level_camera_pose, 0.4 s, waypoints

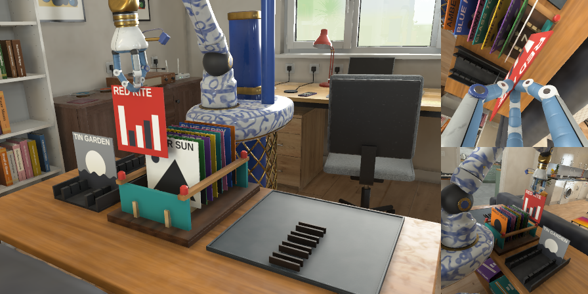R -226 137 991, 3 100 4, -54 5 -84, 0, tips 0 -10 146, 6 4 145, -6 4 146. Base. Camera 502, -1 30 95, 100 4 0
R443534498503600504446505416000t500500500i500500500m500500500 B500500500

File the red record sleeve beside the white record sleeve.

R458545489503600503446504416000t500510495i489493493m511493492
